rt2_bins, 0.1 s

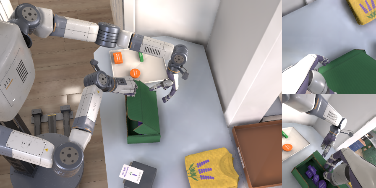R 472 198 1106, 9 7 -99, 78 61 11, 6, tips 15 36 125, 24 57 125, 6 57 125, -10 40 66, -22 39 59. L 594 287 994, -62 -57 -54, -58 -13 80, 96, tips 15 9 124, 23 -102 125, 6 -102 125, -10 -40 66, -22 -39 60. Base. Camera 717 -521 2443, -12 47 -87, 96 28 2

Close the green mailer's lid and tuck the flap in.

0 128 128 128 128 128 128 239 128 128 128 128 128 128 128 128 128 128 128 128 128 128 128 127 121 126 127 131 124 0 128 128 128 128 128 128 128 128 128 128 128 128 128 128 128 128 128 128
